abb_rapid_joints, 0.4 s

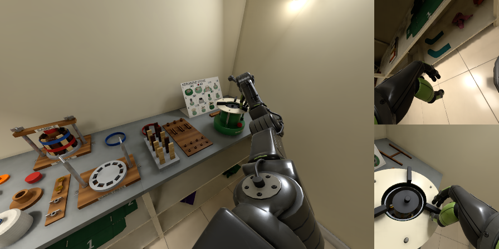R joints 51 73 -9 46 18 -87 61, 319 -842 1072, 9 -7 -99, -29 -95 4, 23, tips 15 28 124, 25 65 126, 7 65 125, -10 42 57, -22 41 52. L joints -25 11 1 75 1 -21 -2, 220 324 512, -12 20 -97, -99 6 14, 30, tips 15 -24 124, 23 -69 125, 6 -69 125, -10 -40 66, -21 -39 59. Torso joints 452. Base. Head -46 35. Camera 81 -67 1438, 57 -59 -57, -72 -69 0
T_ROB_R: MoveAbsJ [51.4,73.5,-8.9,45.9,17.8,-87.2,60.6], vmax, fine, tool0;
T_ROB_R: g_MoveTo 22.7;
T_ROB_R: Set_thumb [15.1,27.7,124.3];
T_ROB_R: Set_index [24.7,65.3,125.7];
T_ROB_R: Set_middle [6.7,65.4,125.1];
T_ROB_R: Set_ring [-9.9,42.0,56.7];
T_ROB_R: Set_little [-22.2,41.3,51.8];
T_ROB_L: MoveAbsJ [-24.5,11.4,1.1,74.6,1.4,-20.7,-2.3], vmax, fine, tool0;
T_ROB_L: g_MoveTo 30.2;
T_ROB_L: Set_thumb [14.9,-24.1,124.3];
T_ROB_L: Set_index [23.3,-69.1,125.1];
T_ROB_L: Set_middle [6.0,-69.5,125.1];
T_ROB_L: Set_ring [-9.8,-40.3,65.9];
T_ROB_L: Set_little [-21.0,-38.9,59.4];
Set_torso [451.6];
Set_base [0.0,0.0,0.0];
Set_head [-46.3,34.9];

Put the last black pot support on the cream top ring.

T_ROB_R: MoveAbsJ [53.3,75.4,-10.6,54.1,13.8,-92.8,61.5], vmax, fine, tool0;
T_ROB_R: g_MoveTo 38.4;
T_ROB_R: Set_thumb [15.1,19.2,124.2];
T_ROB_R: Set_index [23.6,73.9,125.5];
T_ROB_R: Set_middle [6.7,73.5,124.9];
T_ROB_R: Set_ring [-9.9,40.0,65.0];
T_ROB_R: Set_little [-21.2,39.7,57.5];
T_ROB_L: g_MoveTo 30.5;
T_ROB_L: Set_index [23.3,-69.6,125.1];
T_ROB_L: Set_middle [5.9,-69.5,125.2];
T_ROB_L: Set_ring [-9.8,-40.2,65.9];
T_ROB_L: Set_little [-20.7,-39.0,59.5];
Set_base [0.1,0.0,0.0];
